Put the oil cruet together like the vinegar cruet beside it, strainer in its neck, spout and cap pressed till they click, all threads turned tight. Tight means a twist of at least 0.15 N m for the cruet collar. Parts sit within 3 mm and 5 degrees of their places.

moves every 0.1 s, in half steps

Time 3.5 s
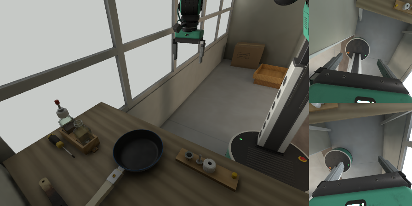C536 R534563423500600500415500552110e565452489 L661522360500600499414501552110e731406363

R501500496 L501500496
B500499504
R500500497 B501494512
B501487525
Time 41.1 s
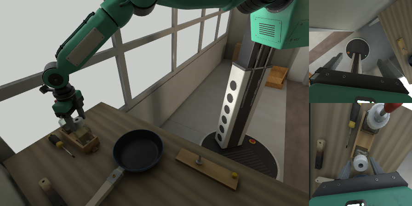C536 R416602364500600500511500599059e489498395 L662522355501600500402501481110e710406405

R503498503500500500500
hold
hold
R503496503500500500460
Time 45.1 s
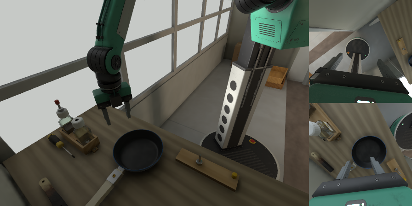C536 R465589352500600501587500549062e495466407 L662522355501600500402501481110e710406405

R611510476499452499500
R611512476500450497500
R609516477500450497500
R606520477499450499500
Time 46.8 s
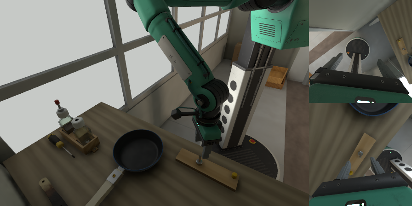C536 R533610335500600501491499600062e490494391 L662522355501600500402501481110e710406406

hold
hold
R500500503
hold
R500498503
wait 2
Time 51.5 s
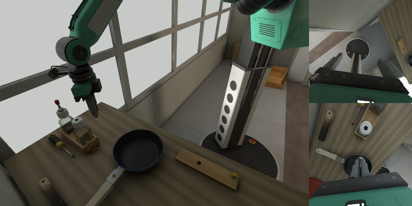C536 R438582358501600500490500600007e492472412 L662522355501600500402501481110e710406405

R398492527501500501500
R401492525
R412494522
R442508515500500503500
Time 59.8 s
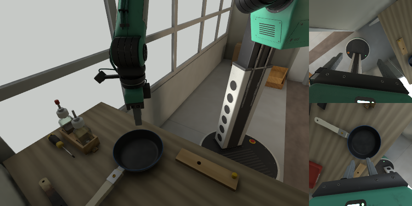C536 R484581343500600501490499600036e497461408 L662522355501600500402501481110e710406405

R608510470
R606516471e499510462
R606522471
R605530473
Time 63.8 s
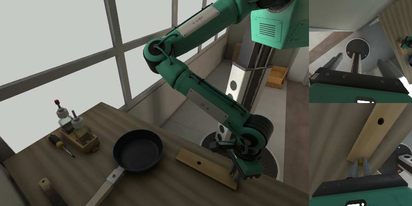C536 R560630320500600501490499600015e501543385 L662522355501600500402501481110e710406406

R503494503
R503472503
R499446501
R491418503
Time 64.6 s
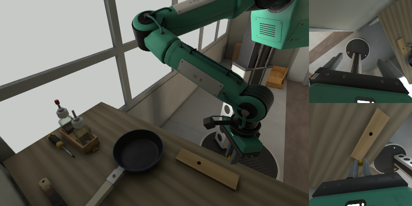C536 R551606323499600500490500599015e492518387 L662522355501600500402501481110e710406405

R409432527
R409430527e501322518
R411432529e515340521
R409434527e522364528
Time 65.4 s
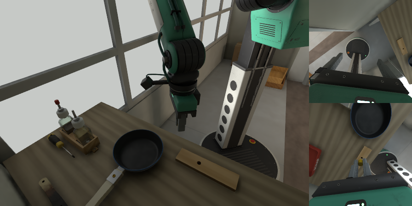C536 R511581335500600500490500600015e497461399 L662522355501600500402501481110e710406405

R395466533
R394474534
R394480534
R392486536
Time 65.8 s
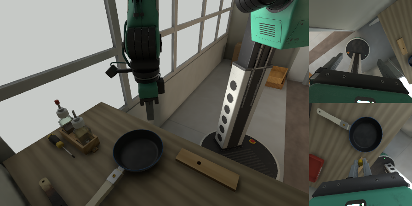C536 R489576342501600500490500600015e499457408 L662522355501600500402501481110e710406405

R392490536
R392494536500500503500
R392494536
R392494536
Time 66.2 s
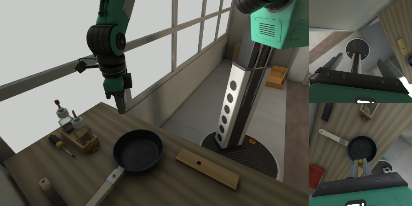C536 R466574349500600500490500600015e497460413 L662522355501600500402501481110e710406405

R392492536
R392492536501500501500
R391492534
R391492534
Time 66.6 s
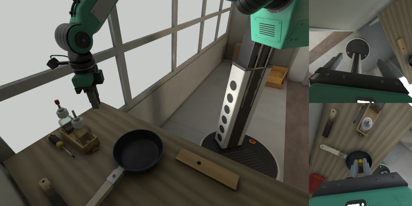C536 R442573356501600500490500600015e494468414 L662522355501600500402501481110e710406405

R394492534
R398492533
R406496530
R438508522
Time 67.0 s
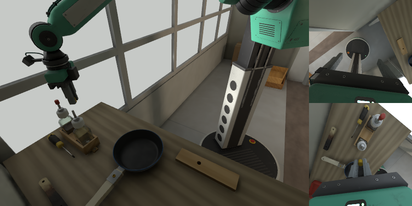C536 R420573362501600500490500600015e490479410 L662522355501600500402501481110e710406405

R470520512
R491516506
hold
hold
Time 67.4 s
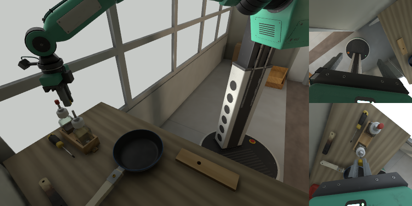C536 R416576364500600500490500600015e490483408 L662522355501600500402501481110e710406405

hold
hold
hold
R503512503
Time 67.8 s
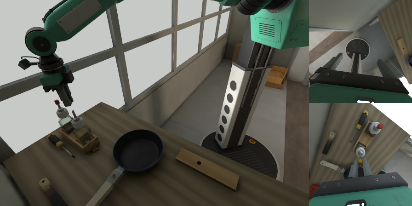C536 R416576364500600500490500600015e490483408 L662522355501600500402501481110e710406405

R501524504
R500528503
R500522503
R503512503
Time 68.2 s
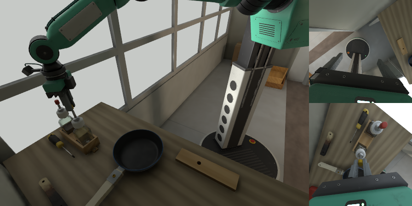C536 R416582364500600500490500600015e489487406 L662522355501600500402501481110e710406405

hold
hold
hold
hold
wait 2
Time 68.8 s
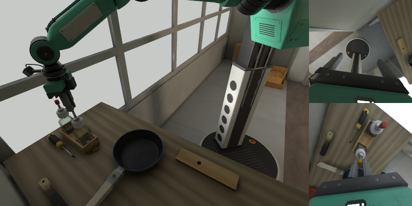C536 R416582364500600500490500600015e489487406 L662522355501600500402501481110e710406405

R501500501
R503504503
R503510503
R503510503
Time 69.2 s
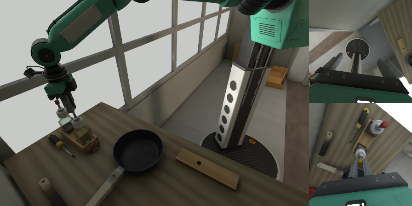C536 R416584364500600500490500600015e489488405 L662522355501600500402501481110e710406405

R501510501
R501506501
hold
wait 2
R503496503
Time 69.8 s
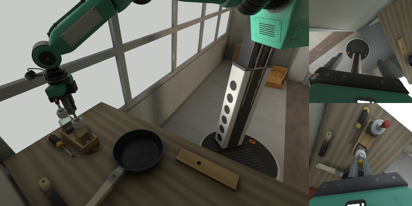C536 R416585364500600500491500600015e489489404 L662522355501600500402501481110e710406405

hold
R504496501
hold
R503496503
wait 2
R503506503
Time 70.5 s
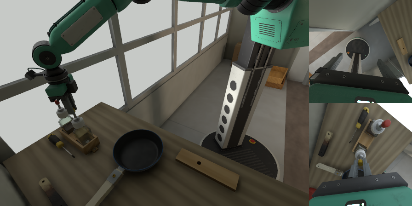C536 R416585364500600500490500600015e489488405 L662522355501600500402501481110e710406405

R503514503
R504518501
R504524501
R504526501
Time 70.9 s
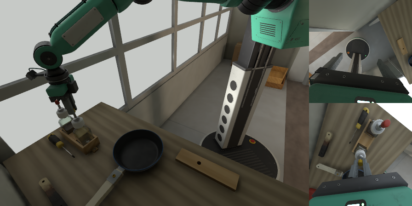C536 R416586364499600499491501600015e489489404 L663522355501600500402501481110e710406405

hold
R506516500
R506504500
R506496500
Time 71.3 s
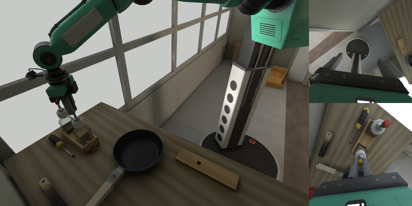C536 R416586364500600500491500600015e489489404 L662523355501600500402501481110e710406405

R504488501
hold
R504488504
hold
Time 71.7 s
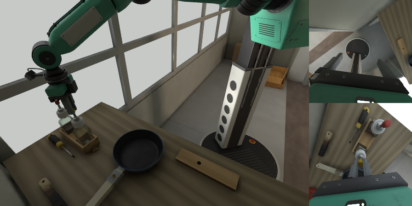C536 R416585364500600500490500600015e489488405 L662522355501600500402501481110e710406405

hold
hold
R501502501
R503506503
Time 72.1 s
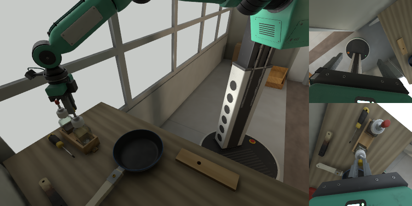C536 R416585364500600500490500600015e489488405 L662522355501600500402501481110e710406405

hold
hold
hold
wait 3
R504500501
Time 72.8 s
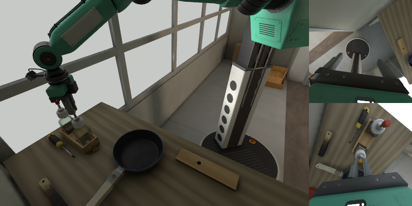C536 R416586364500600500491500600015e489489405 L662522355501600500402501481110e710406405

hold
hold
R501500501
hold
hold
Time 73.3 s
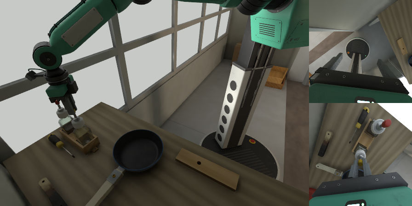C536 R416586364500600500491500600015e489489404 L662522355501600500402501481110e710406405

R503500503500500500540
R503500503500500500540
R503498503500500500535
hold
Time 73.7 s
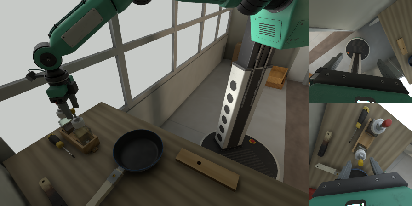C536 R416586364500600500491500600060e489489404 L662522355501600500402501481110e710406405

R503492503
R503472503
R504448501
R511420506
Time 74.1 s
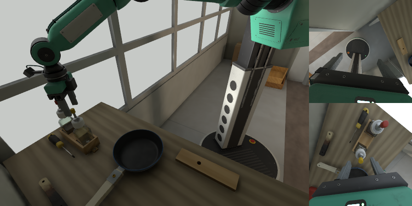C536 R416581364500600500491500600060e489486406 L662522355501600500402501481110e710406405

R524408510
R552424522
R578454528e525418551
R573474526
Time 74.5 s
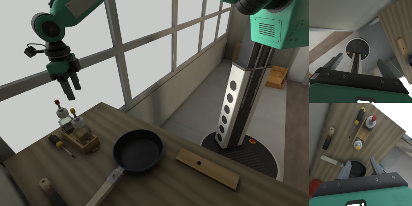C536 R426567367500600500490500600060e493470417 L662522355501600500402501481110e710406405

R552486519
R527496510
hold
hold
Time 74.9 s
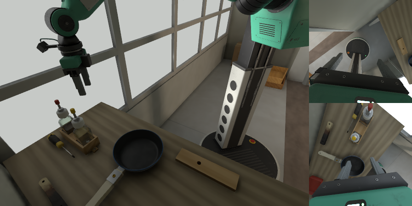C536 R433565369500600500490500600060e496464421 L662522355501600500402501481110e710406405

hold
hold
hold
R503494503
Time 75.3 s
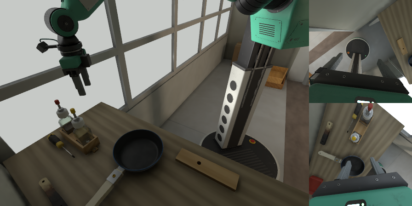C536 R433565369500600500490500600060e496464421 L662522355501600500402501481110e710406405

hold
hold
hold
hold
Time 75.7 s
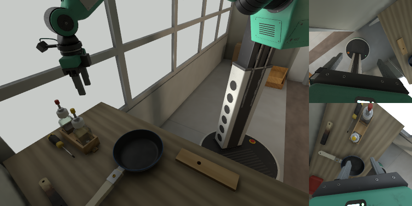C536 R433565369500600500490500600060e496464421 L662522355501600500402501481110e710406405

hold
hold
hold
hold
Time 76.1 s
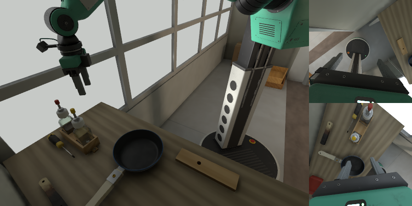C536 R433565369500600500490500600060e496464421 L662522355501600500402501481110e710406405

done
